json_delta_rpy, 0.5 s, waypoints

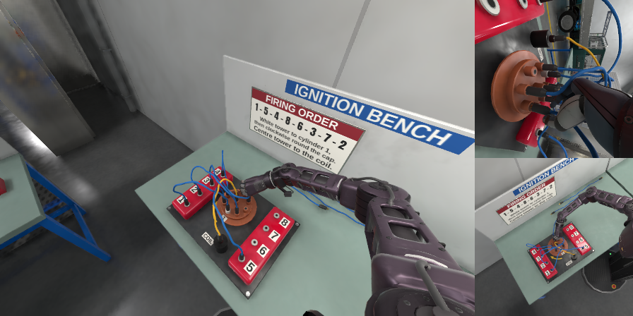R 542 -145 954, 65 28 -71, -39 92 0, 8, tips 13 25 104, 13 54 105, 5 37 62, -8 34 55, -18 33 50. Base. Camera 130 -21 1568, 68 -15 -72, -22 -98 0

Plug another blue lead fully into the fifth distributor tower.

{"arm": {"position": {"x": -0.7, "y": -1.8, "z": 1.7}, "grip": 0.02, "thumb": {"thumb_x": -1.0, "thumb_y": 4.0, "thumb_z": 0.0}, "index": {"index_x": 0.0, "index_y": -5.0, "index_z": 0.5}, "middle": {"middle_x": -0.3, "middle_y": 0.2, "middle_z": -0.3}, "ring": {"ring_x": 0.0, "ring_y": 0.1, "ring_z": -0.4}, "little": {"little_x": 0.2, "little_y": -0.1, "little_z": -0.1}}, "base": {"forward": 0.1, "left": -0.2, "turn_left": 0.0}}
